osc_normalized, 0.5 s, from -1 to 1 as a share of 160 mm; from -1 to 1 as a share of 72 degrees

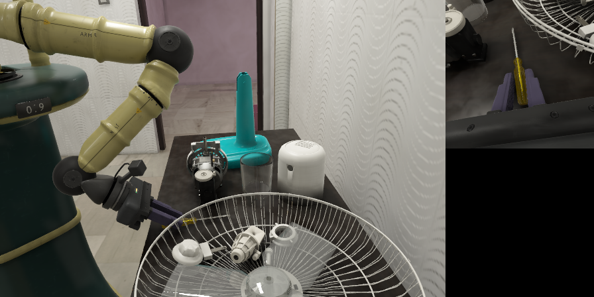R 390 191 768, 49 63 -60, 79 -62 -1, 18. Camera 865 -138 1181, -64 65 -41, 73 68 -6

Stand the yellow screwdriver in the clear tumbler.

[-0.013, 0.008, 0.092, 0.000, 0.000, 0.000, 1.00]
